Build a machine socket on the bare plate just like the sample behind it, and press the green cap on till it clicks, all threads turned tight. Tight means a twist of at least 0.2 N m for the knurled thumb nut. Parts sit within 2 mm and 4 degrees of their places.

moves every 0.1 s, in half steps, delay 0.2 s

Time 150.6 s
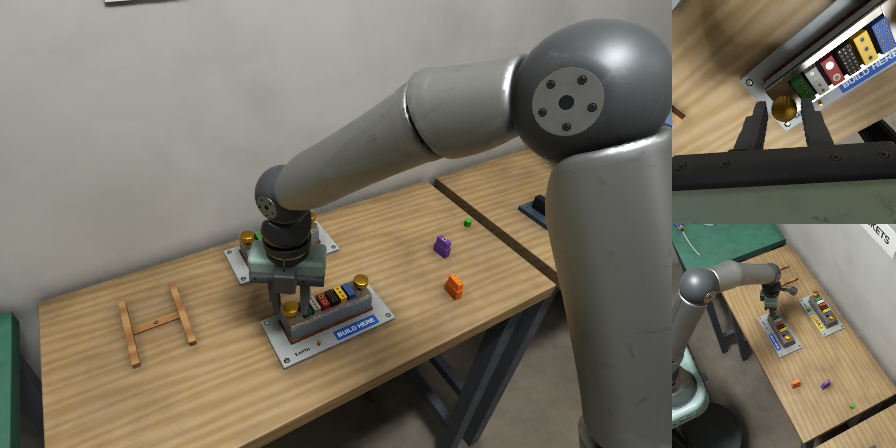C539 R486642367500600500597500526035e547530325

R500500500500452500500
R500500500500486500500
hold
hold
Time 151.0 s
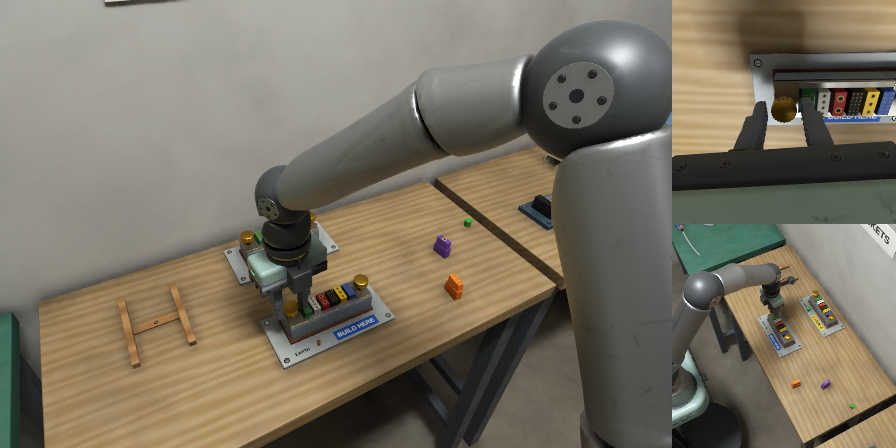C539 R486642367500600500583500556035e549531327

R500500500500502500466
hold
hold
R500500500
R500500500500518500500
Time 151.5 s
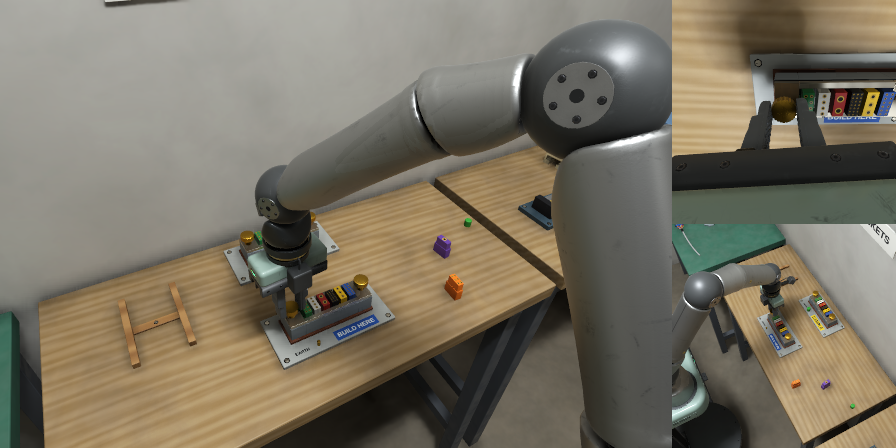C539 R486642367500600500583500555025e549531327

R500500500500560500500
R500500500500594500500
R500500500500608500500
R500500500500610500500
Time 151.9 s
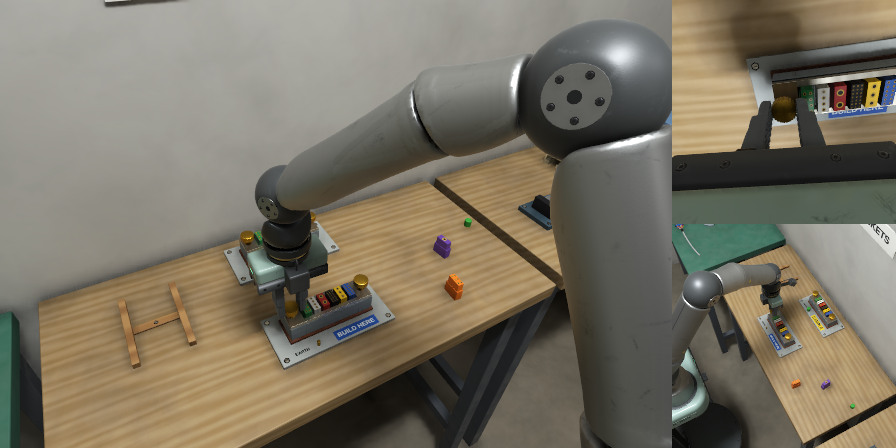C539 R486642367500600500599500517024e546530325

R500500500500610500500
R500500500500610500500
R500500500500610500500
R500500500500610500500
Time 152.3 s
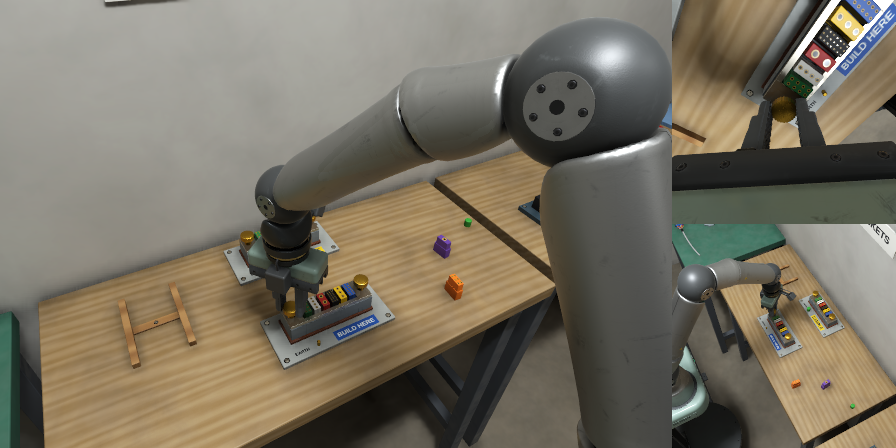C539 R486642367500600500584500446024e542529320

R500500500500610500500
R500500500500608500500
R500500500500608500500
R500500500500610500500
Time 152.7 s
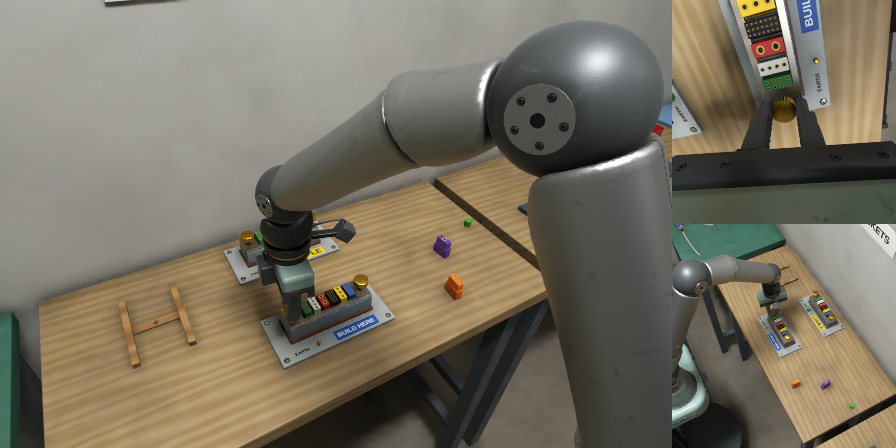C539 R487642366500600500504500400024e538529316

R500500500500610500500
R500500500500610500500e475500477
R500500502500610500500
R500500502500610500500
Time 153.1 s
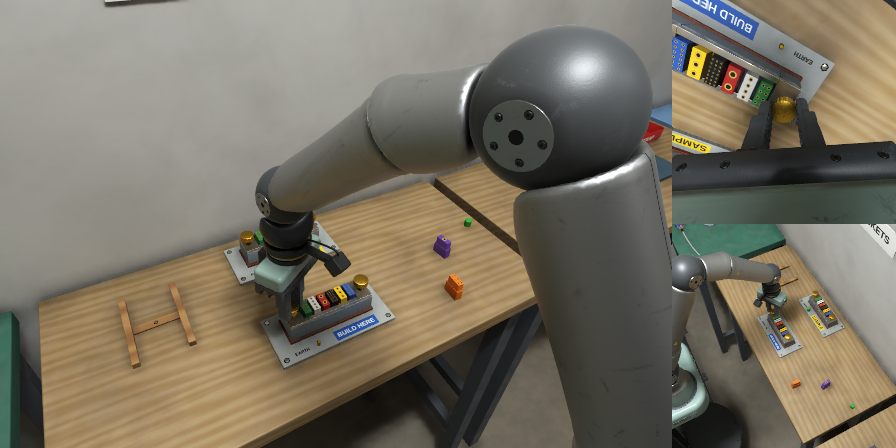C539 R487642366500600500436500424024e533529312

R500500502500610500500
R500500502500610500500
R500500502500610500500
R500500502500610500500
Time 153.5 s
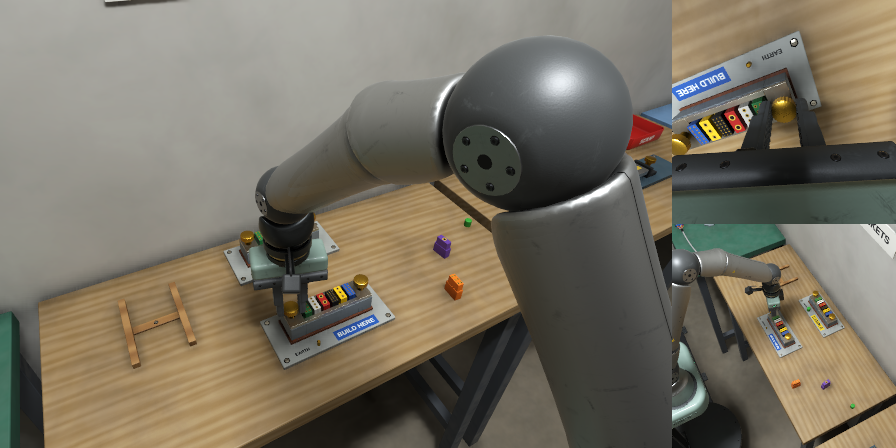C539 R486642366500600500400500498024e528529307

R502500502500610500500
R502500502500610500500
R502500502500610500500
R502500500500610500500
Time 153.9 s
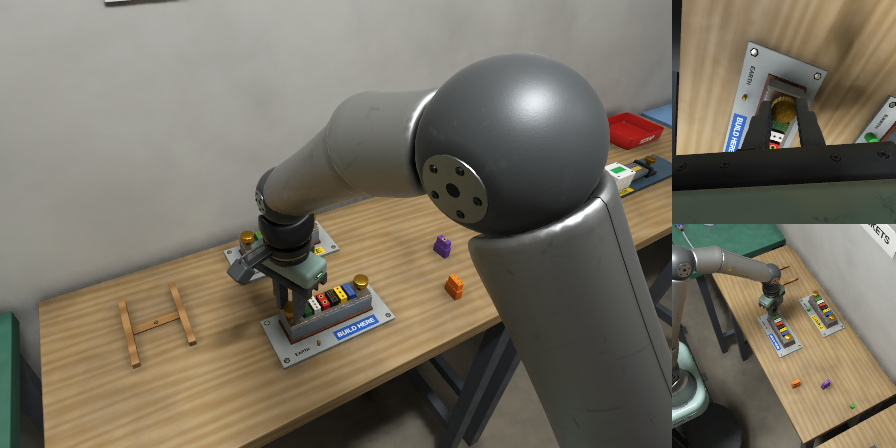C539 R486642366500600500433500574024e524530303

R502500500500610498500
R502500500500610498500e467516473
R502500500500610500500
R502500500500610500500
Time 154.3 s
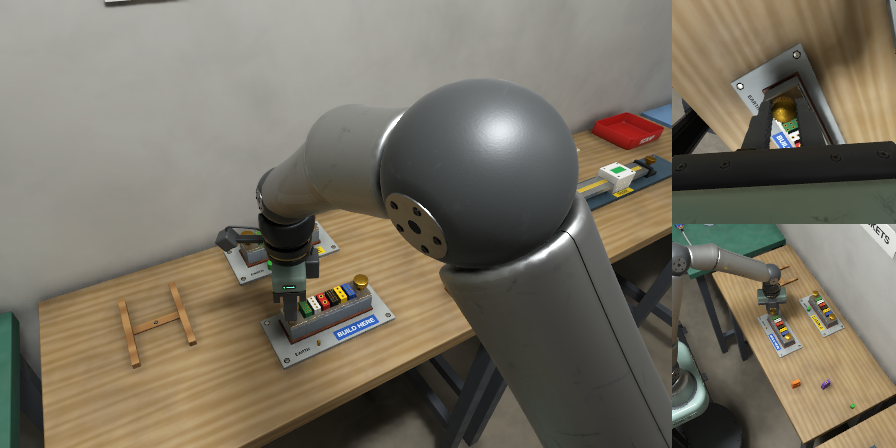C539 R486642366500600500511500599024e517533298

R502500500500610500500
R502500500500592500500
R502500500500548500500
hold
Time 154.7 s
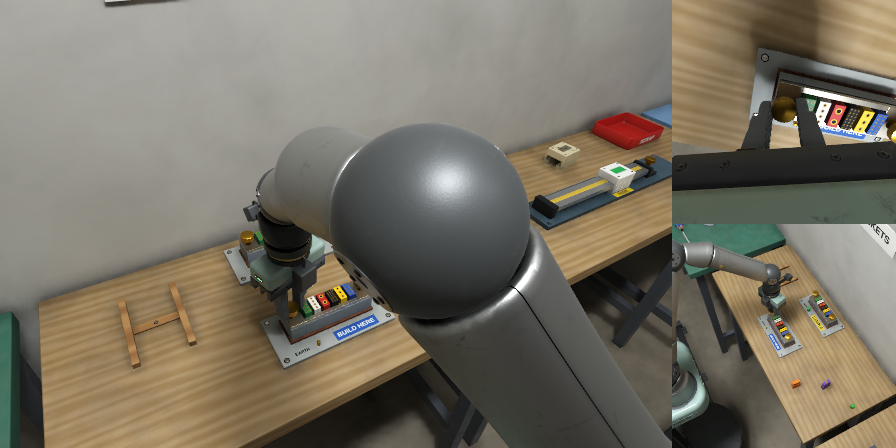C539 R486642367500600500581500559024e511537293

hold
R502500500500500500510
hold
hold
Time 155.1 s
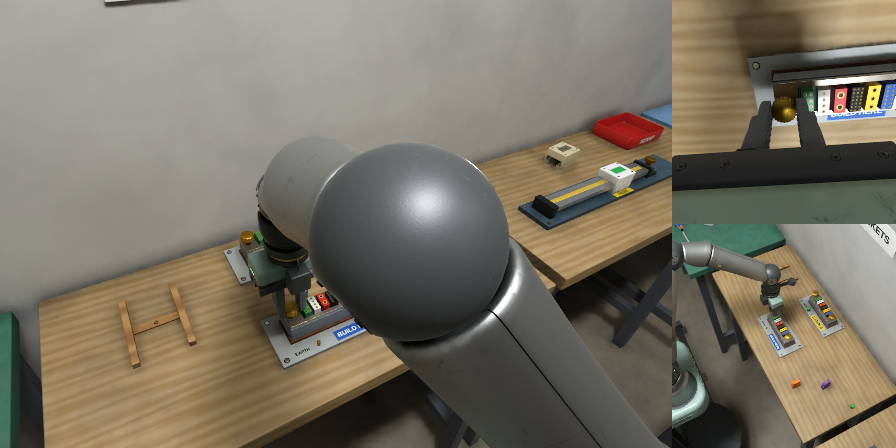C539 R486642367500600501588500548024e511537292

hold
R498500500500496500500
R498500500500462500500
R500500500500418500500
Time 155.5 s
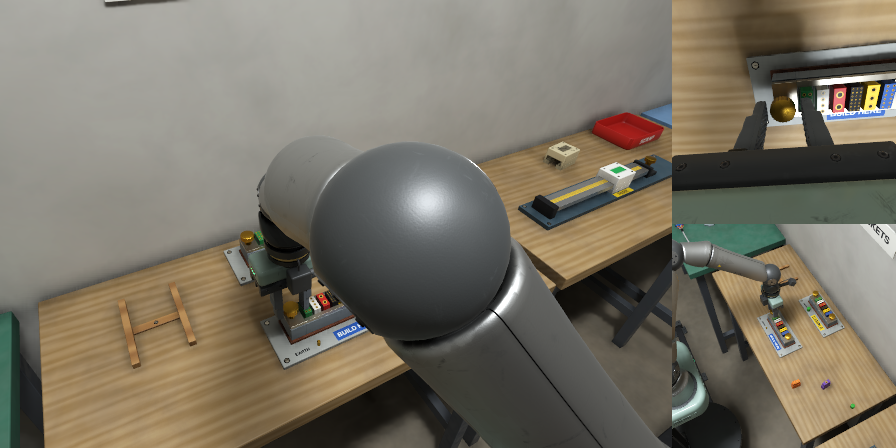C539 R487642367500600501587500549034e511537293

R500500500500396500500
R500500500500390500500
R500500500500390500500
R500500500500390500500
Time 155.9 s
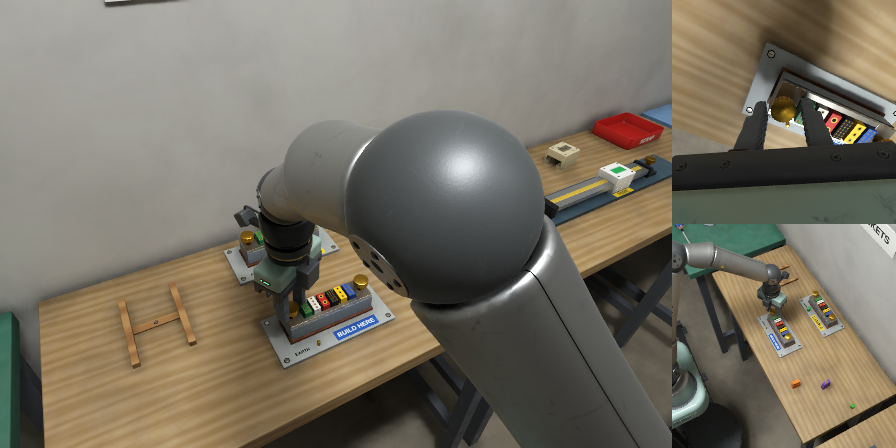C539 R487643367500600500533500594034e517533297

R498500500500390500500
R500500500500390500500
R500498500500390500500
R500500500500390500500
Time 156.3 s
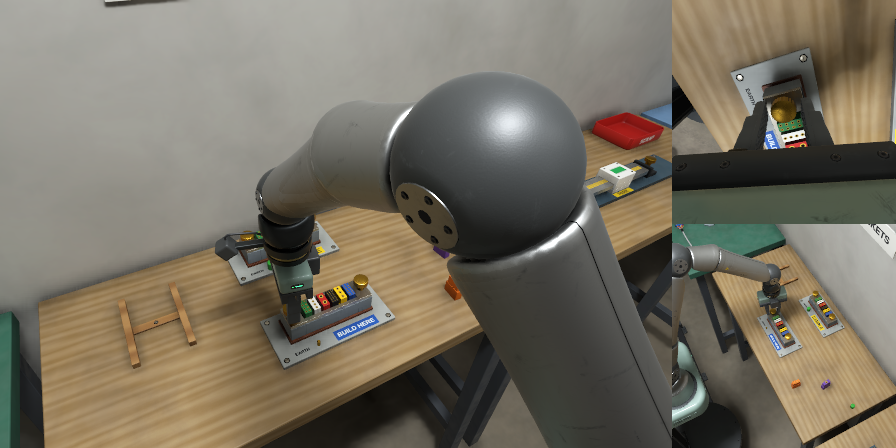C539 R486643367500600500451500587034e523531303

R500500500500392500500e518496515
R500500500500392500500
R500500500500390500500
R500500500500390500500
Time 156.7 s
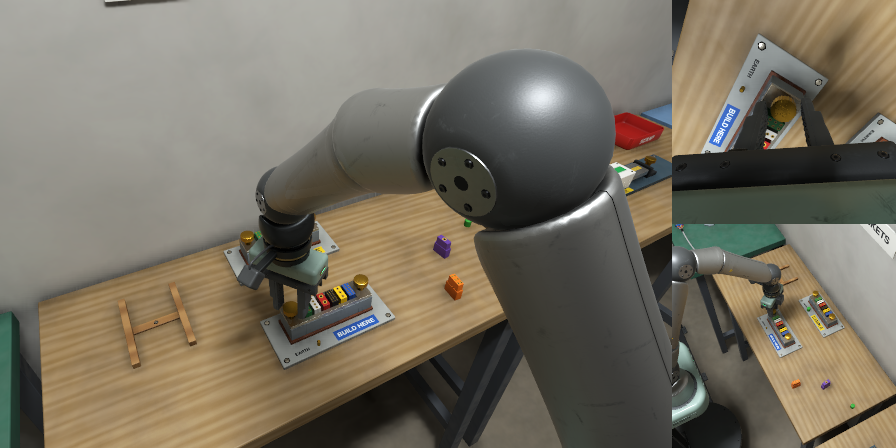C539 R486642366500600500402500521034e528530307

R500500500500390500500
R500500500500390500500
R500500500500390500500
R500500500500390500500
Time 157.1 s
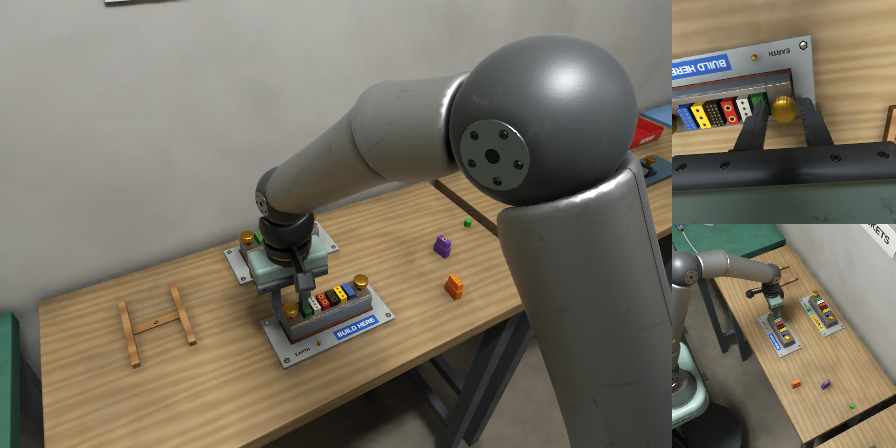C539 R486642367500600500420500440034e533529311

R500500500500392500500
R500500500500392500500
R500500500502390500500
R502500500502390500500
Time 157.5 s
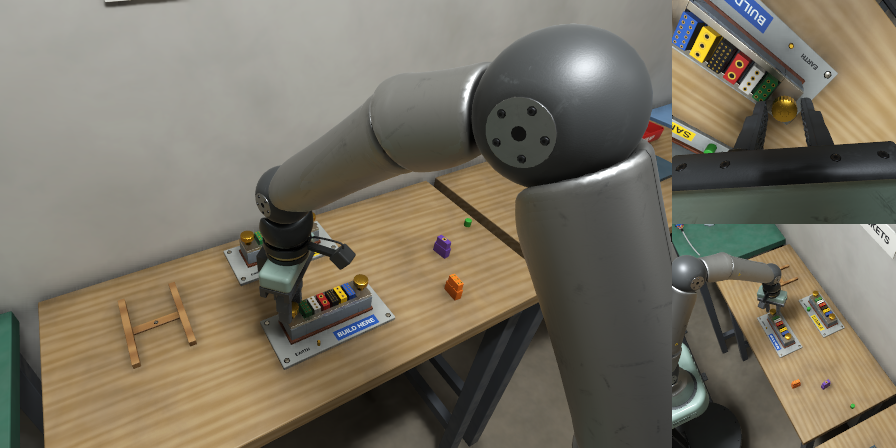C539 R486642367500600500503500400034e537529316

R502500500500390500500
R500500500500390500500
R500500500500390500500
R500500500500390500500
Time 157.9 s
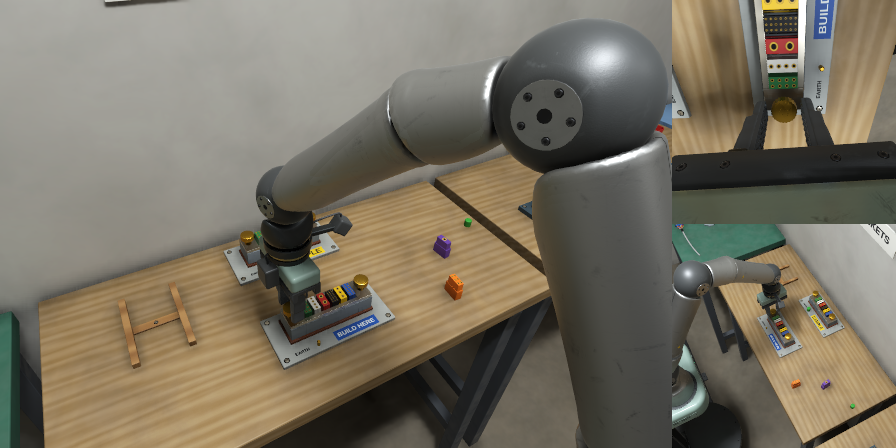C539 R486642367500600500577500436034e542529320

R500500500500392500500e514504516
R500500500500392500500
R500500498500390500500
R500502500500392500500
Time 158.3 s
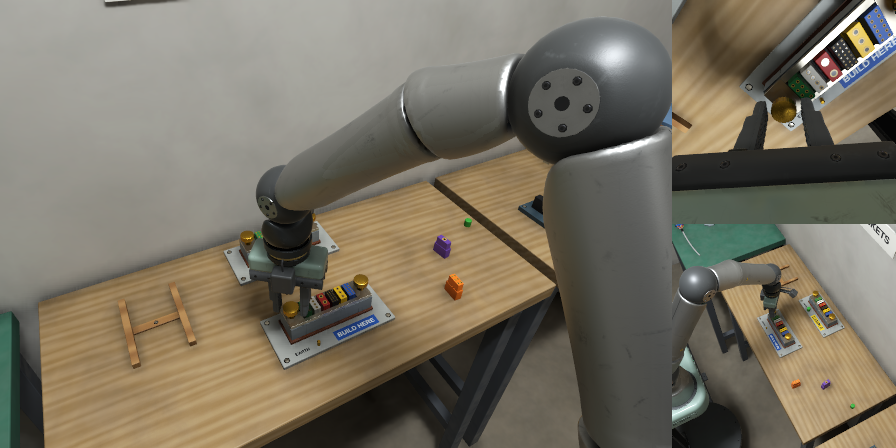C539 R486642366500600500599500515034e546530324

R500500500500428500500
R500500500500474500500
hold
hold
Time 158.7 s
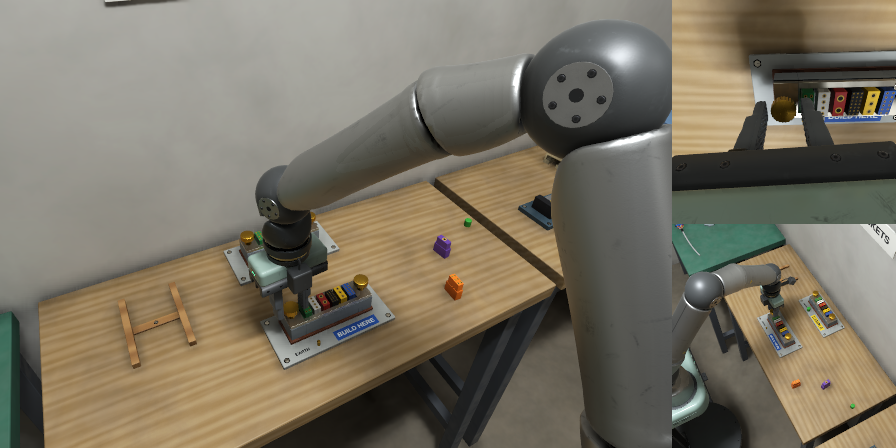C539 R487642367500600500583500555034e549531328

R500500500500500500466
hold
hold
hold
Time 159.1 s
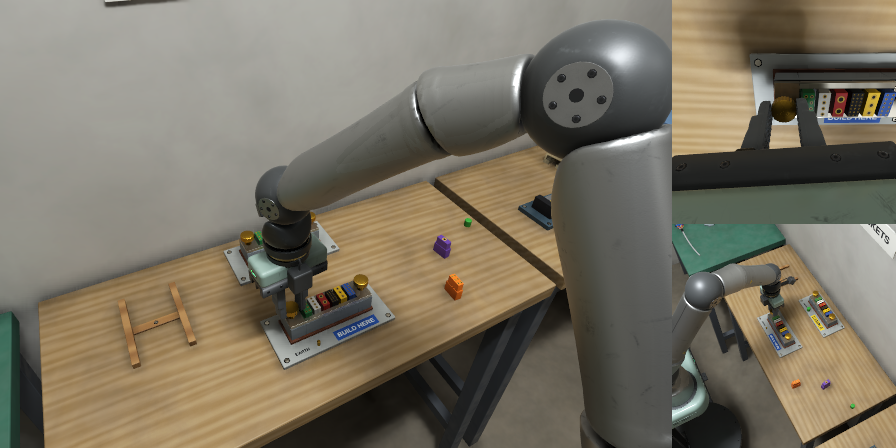C539 R486642366500600500583500556024e549531328

R500500500500504500500
R500500500500538500500
R500500500500582500500
R500500500500604500500
R500500500500608500500
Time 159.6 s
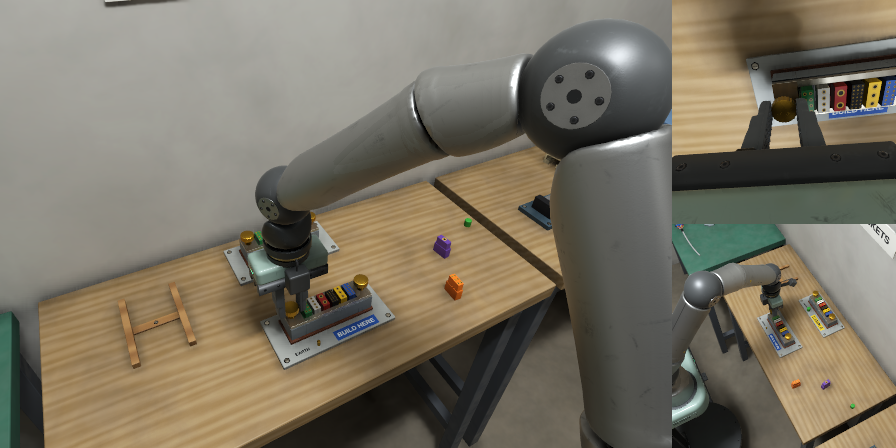C539 R486643366500600500596500527025e547530326

R500500500500608500500
R500500500500608500500
R500500500500610500500
R500500500500610500500
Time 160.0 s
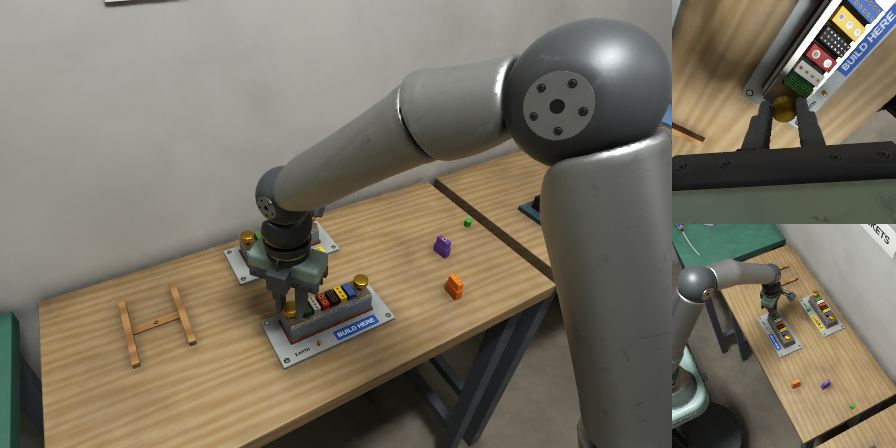C539 R486643366500600500585500447025e543529321

R500500500500608500500
R500500500500608500500
R500500500500608500500
R500500500500608500500
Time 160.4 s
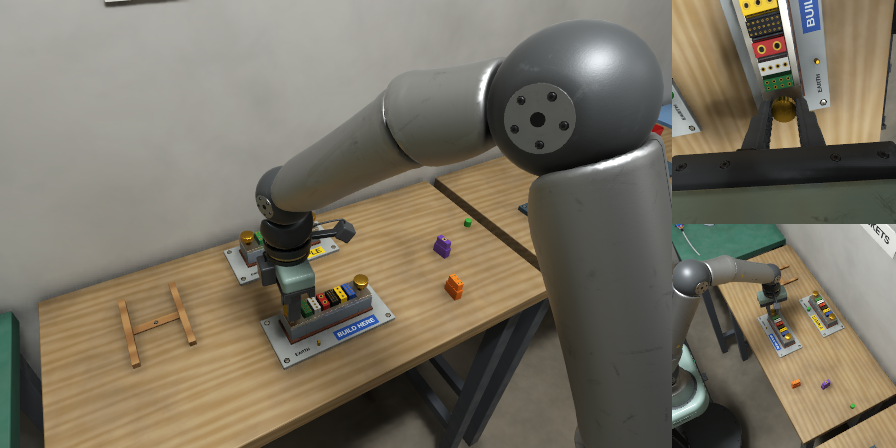C539 R486643366500600500516500401024e538529317

R500500500500610500500
R500500500500610500500e475502477
R500500500500608500500
R500500500500608500500
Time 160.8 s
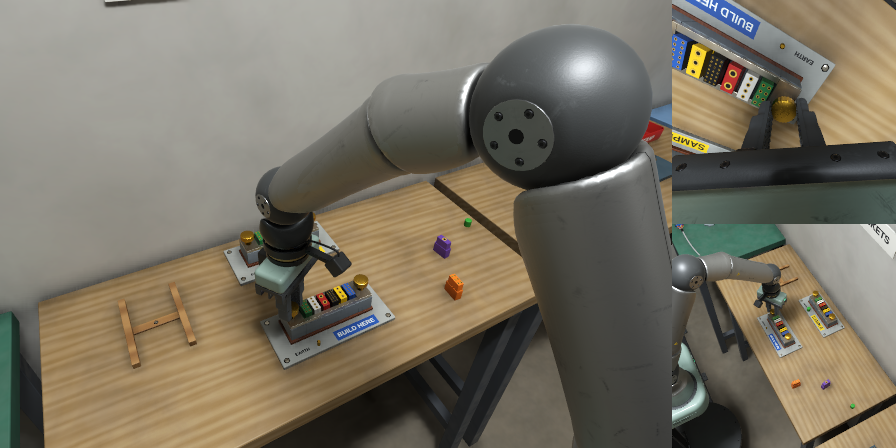C539 R486643366500600500429500429024e534529312

R500500500500608500500
R500500500500608500500
R500500500500608500500
R500500500500608500500
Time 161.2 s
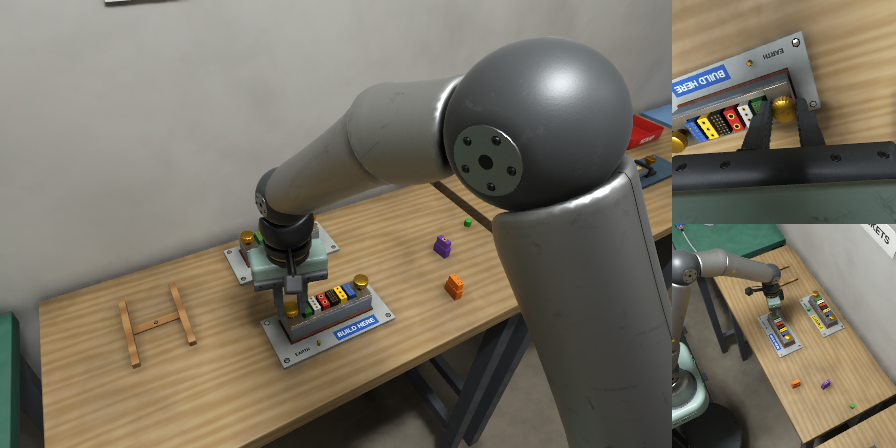C539 R486643366500600500400500494024e529529308

R500500500500610500500
R500500500500610500500
R500500500500608500500
R500500500500608500500
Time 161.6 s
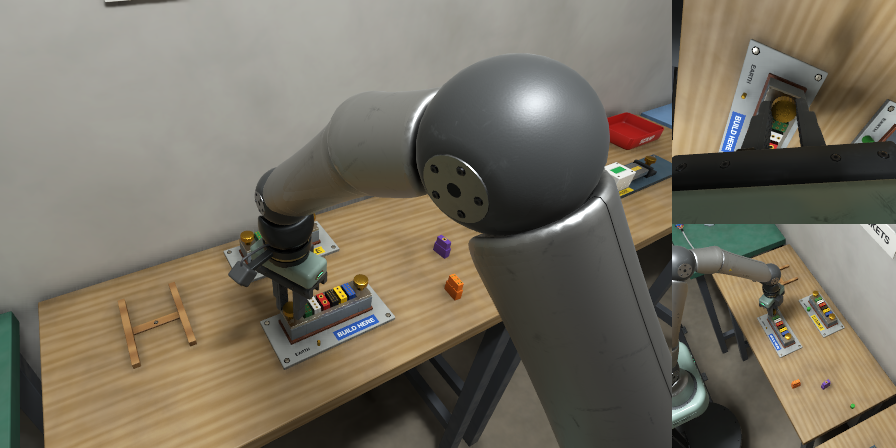C539 R486643366500600500429500571024e524530304

R500500500500608500500e469512473
R500500500500608500500
R500500500500592500500
R500500500500570500500
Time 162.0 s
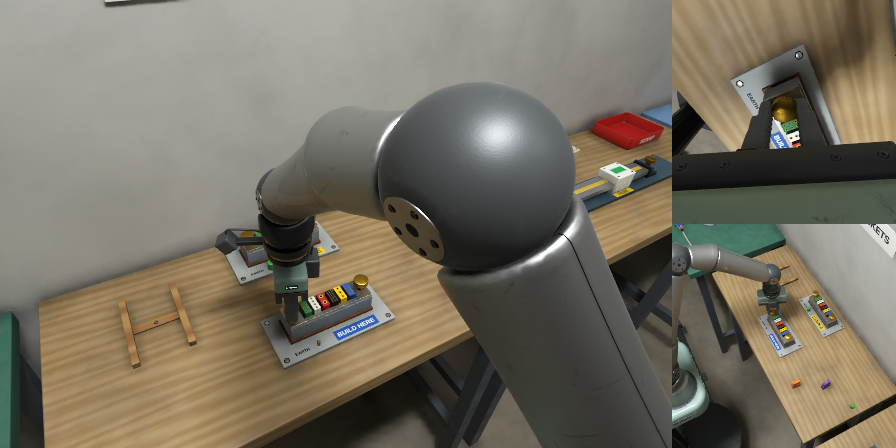C539 R486643366500600500505500600024e518533299

R500500500500560500500
R500500500500560500500
R500500500500562500500
R500500500500562498500
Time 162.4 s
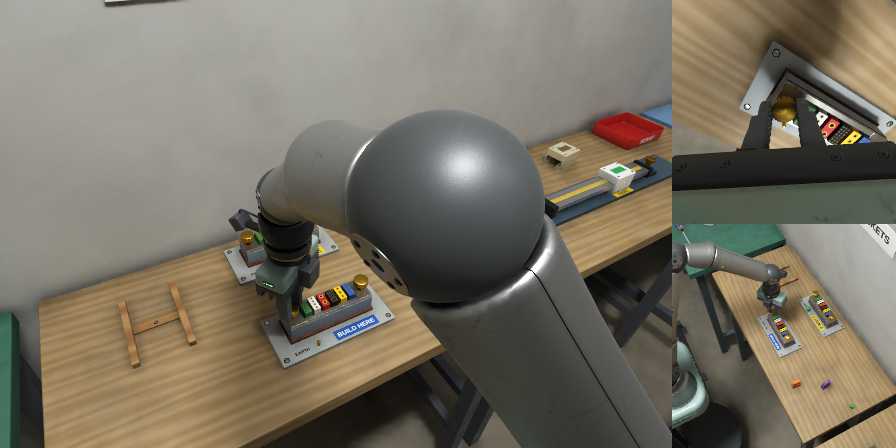C539 R486643366500600500557500582025e514535296

R500500500500560500500
R500500500500558500500
R502502498500540500500
R500502500
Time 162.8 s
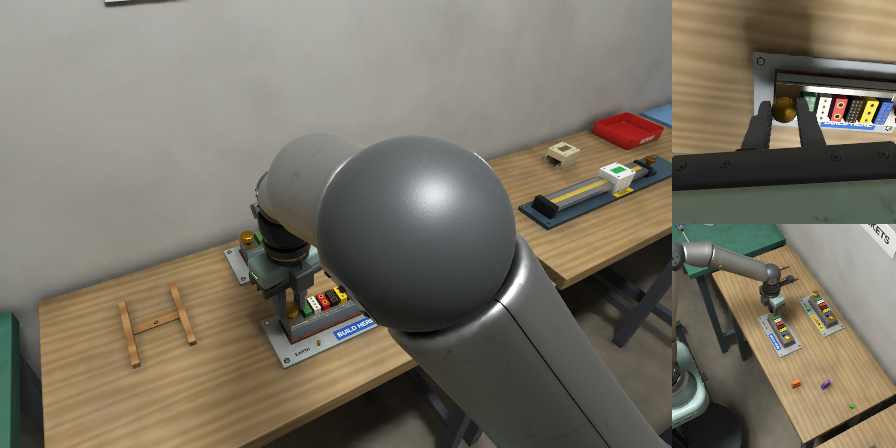C539 R486643366500600500586500551025e511537293

hold
hold
R500500500500502500510
hold
hold
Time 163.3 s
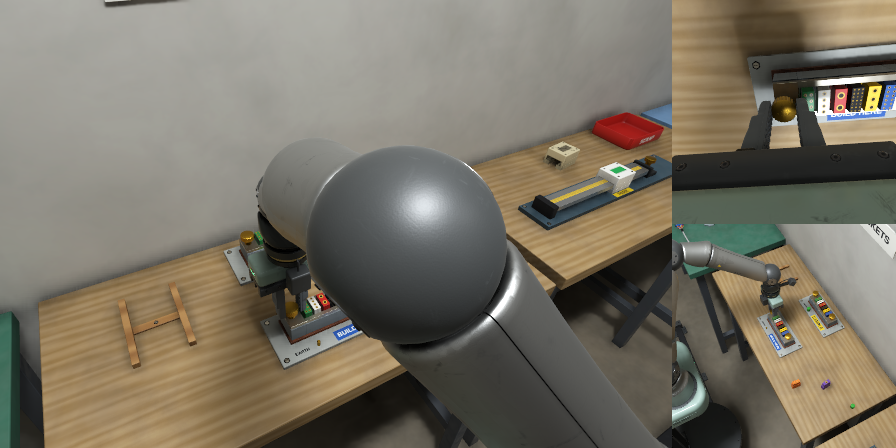C539 R486643366500600500587500549025e510537292

hold
hold
hold
R500486500
R502472502
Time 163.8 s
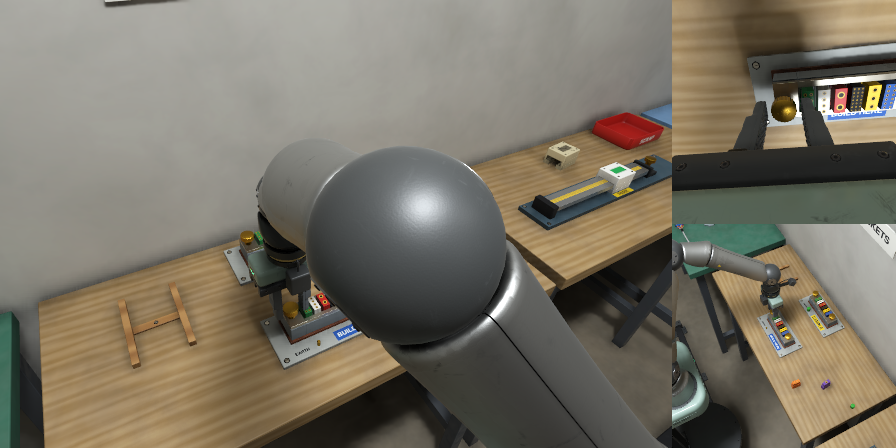C539 R486642366500600500588500548035e510537292

R510466506500498500500
R520470515498494500500
R545478533498480498500
R568488552496462496500
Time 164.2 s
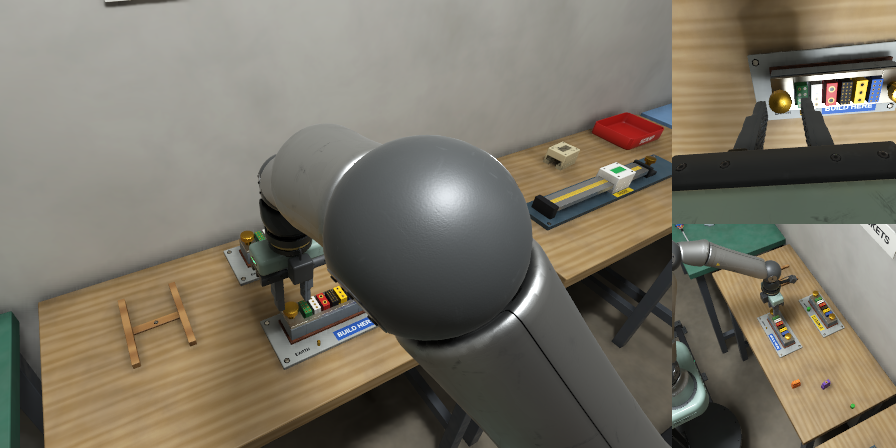C539 R490635369500600500586500552035e514535292

R580494560494444494500
R582498563492430494500
R580500560492426492500
R578500558496426490500
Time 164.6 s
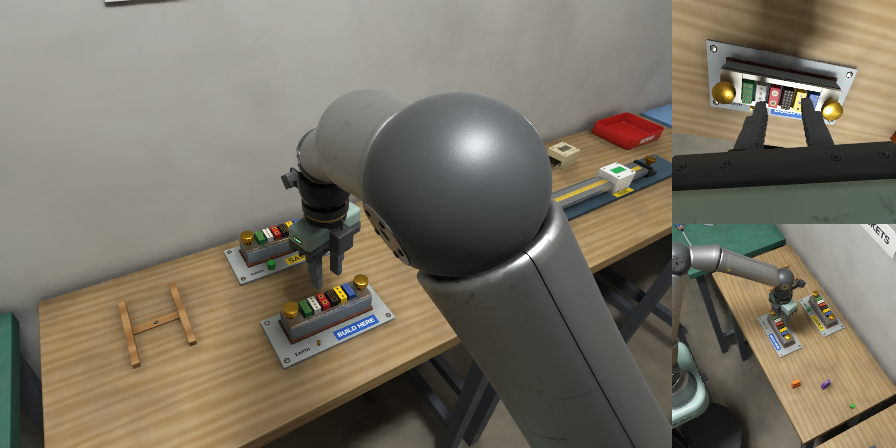C539 R505634381505600496560500580035e519534304

R574500554498424490500
R572502556498424490500
R570504556500426488500
R568502554502426488500
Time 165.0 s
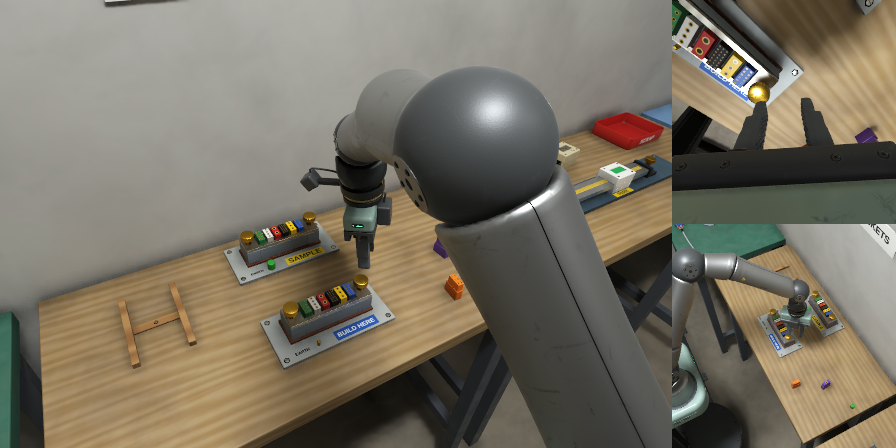C539 R522634393514599499506500600035e525534314

R566502554502426490500
R566506556504426490500
R566506556506424490500
R564506554508424490500
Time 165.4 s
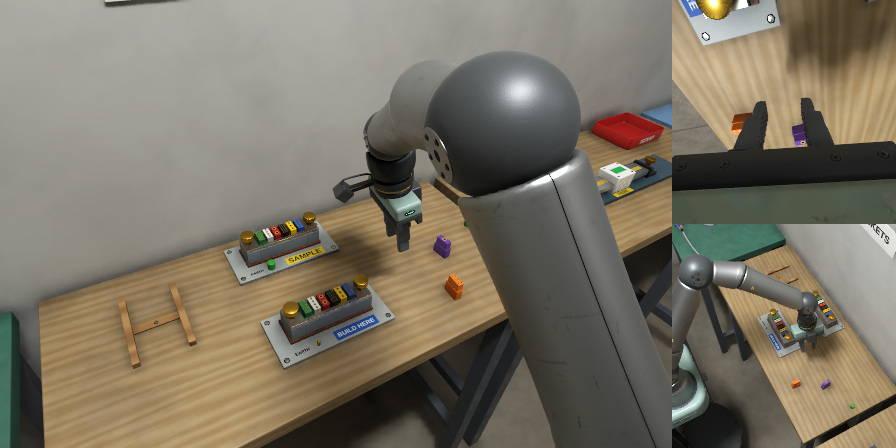C539 R538635406519598511451500587035e532534321

R564506556508426492500
R562508558508426494500
R564510558510424496500
R564510558512424496500
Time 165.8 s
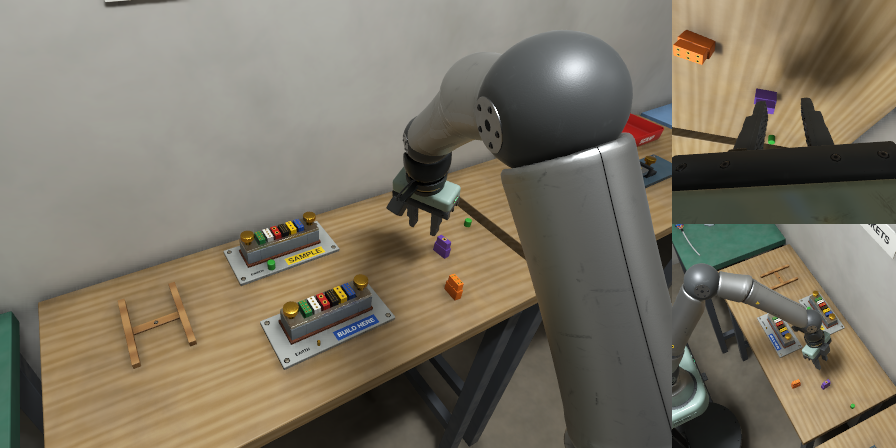C539 R554637420512595529408500539035e544532327

R564512556512428498500
R562516556510430500500
R564520556510432500500
R566526556510436502500
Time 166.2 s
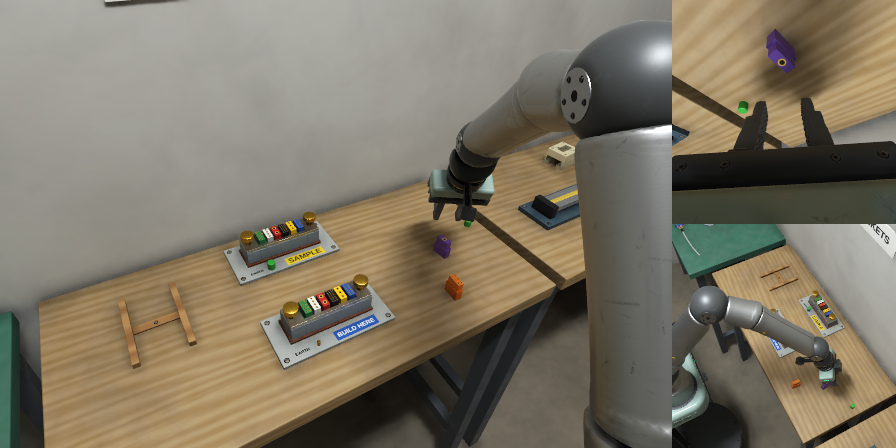C539 R566640431497593538400500491035e566533335

R561528550508450504500
R551530540504466504500
R531526527502480502500
R520520517502492500500
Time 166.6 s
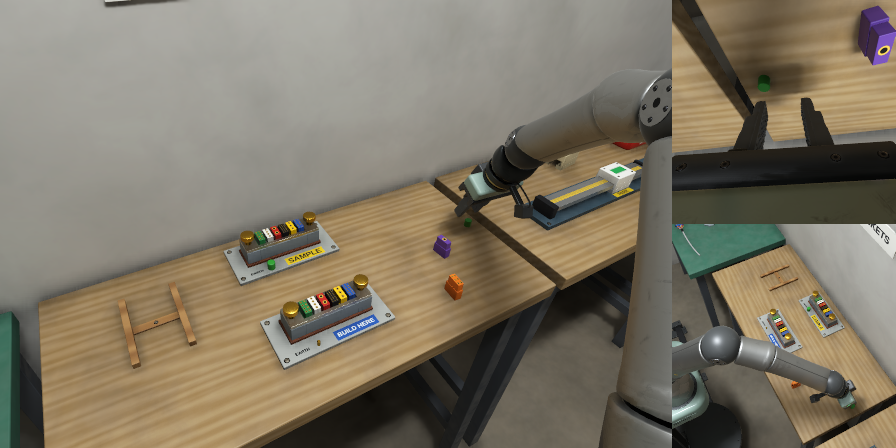C539 R579646442480590538411500454035e589543344

R508510506
hold
hold
R498510502
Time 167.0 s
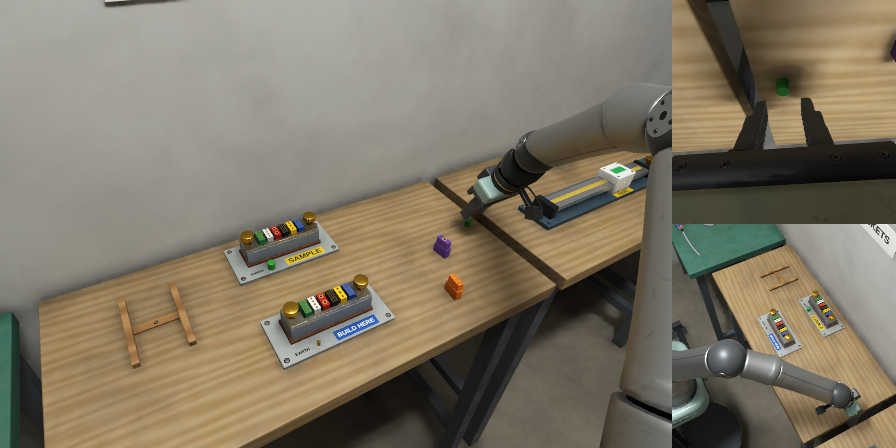C539 R582649444479590538413500451035e592546346

R496520506
R496526508
R498526506500500500489
R498522502
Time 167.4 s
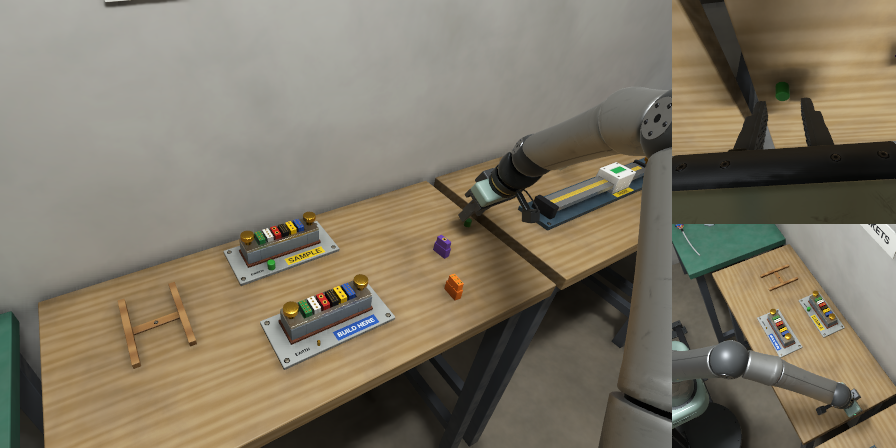C539 R581653445479590538413500451034e592548348

R498514500
R500506500
hold
R500500500500500500476
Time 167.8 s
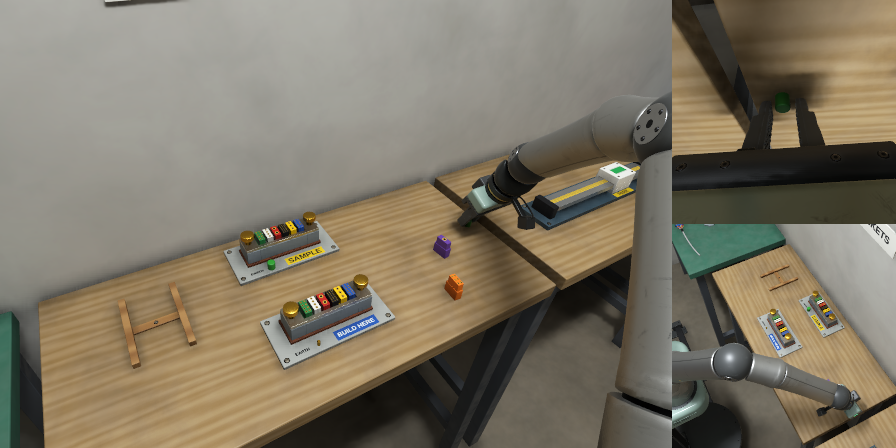C539 R581656445479590538413500451024e593550350

hold
hold
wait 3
R500486500
R496470496
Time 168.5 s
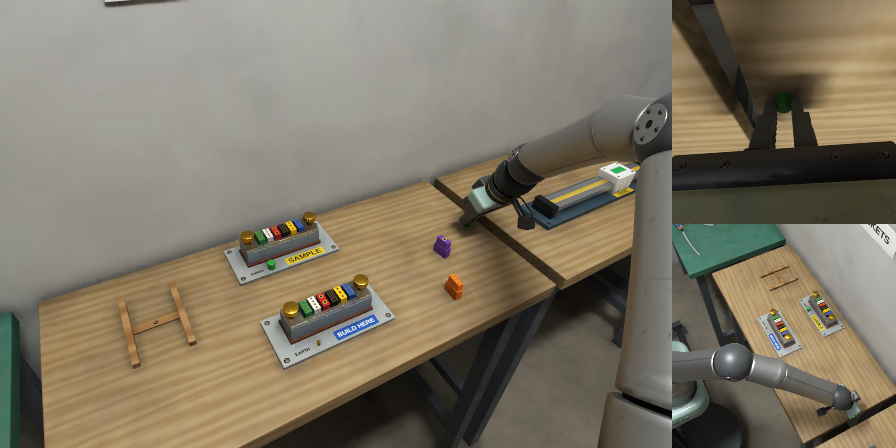C539 R581656445479590538413500451015e593550350

R484448484
R469434467
R448438446
R432450432
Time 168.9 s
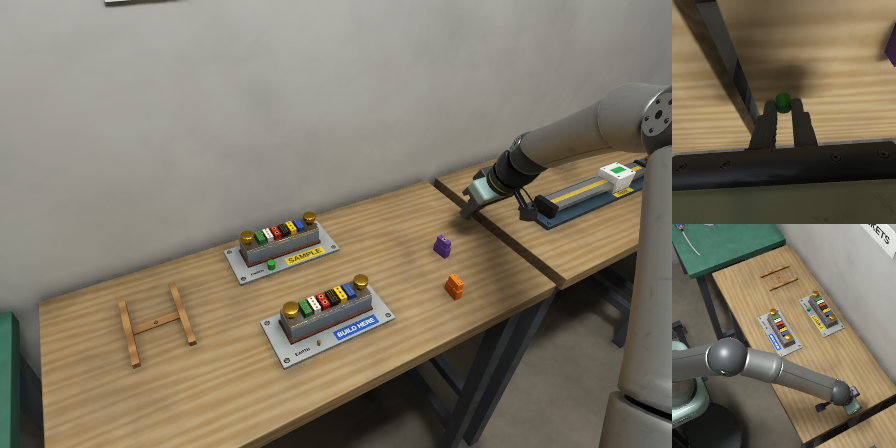C539 R577645442479590538413500451015e589542344

R426460424
R422468420
R420478418
R420484418
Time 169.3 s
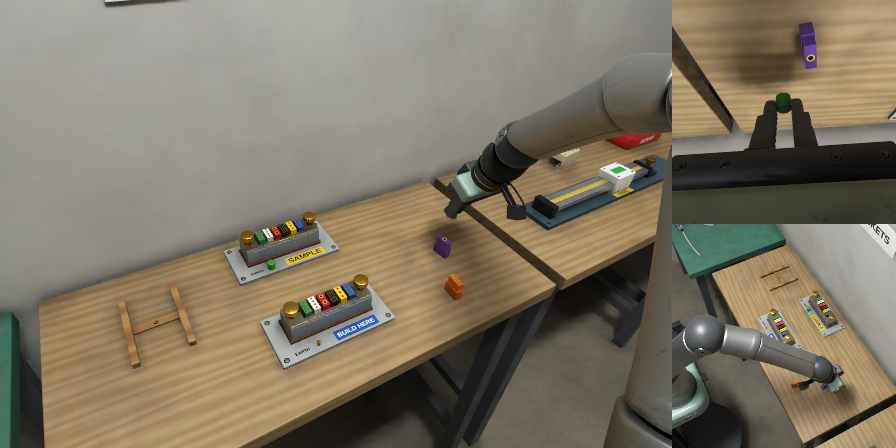C539 R561636425479590539413500451015e581529330

R420486420
R418490417
R418494417
R420496418
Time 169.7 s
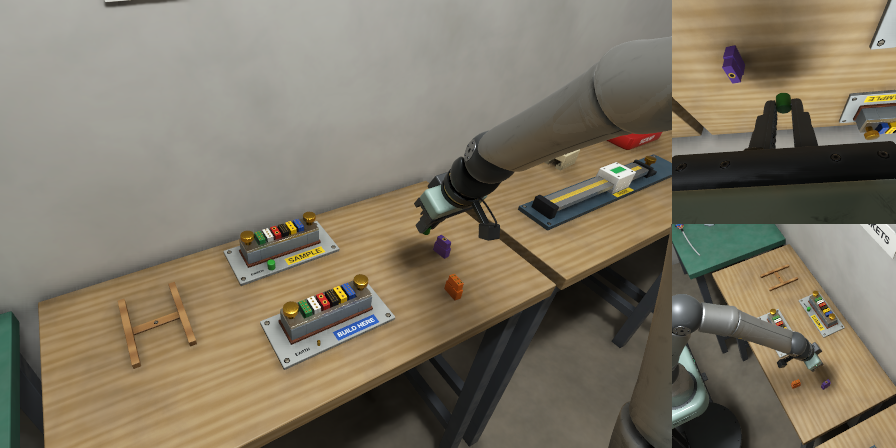C539 R543633407479590539413500451015e571522316

R418500417
R418504417
R420508418
R420510418
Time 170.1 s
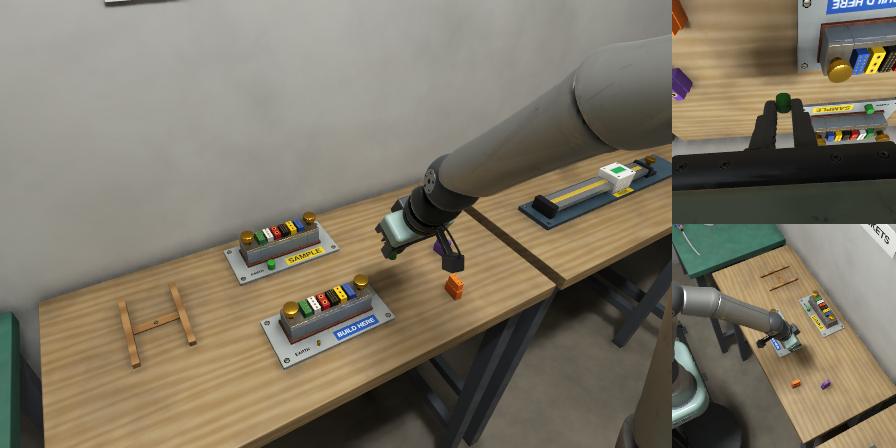C539 R525632388479590538413500451015e564518305

R420514420
R422522422
R430530428
R438538438
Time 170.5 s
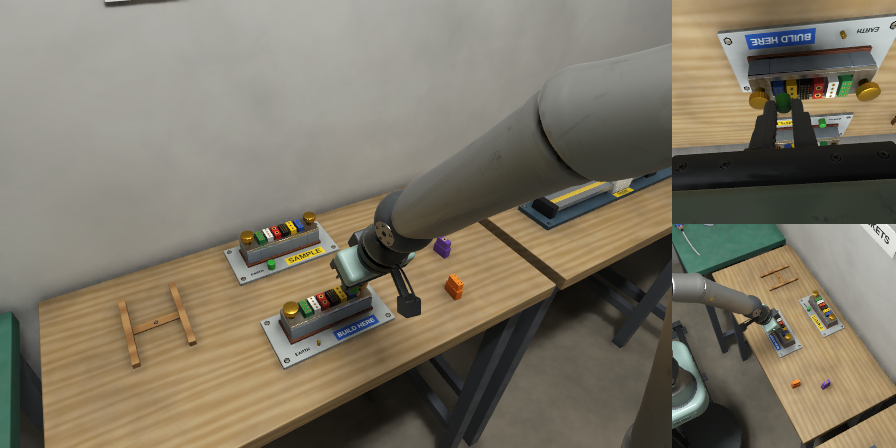C539 R508636370479590538413500451015e556517297

R457546457
R479548477
R492540492
R496526498
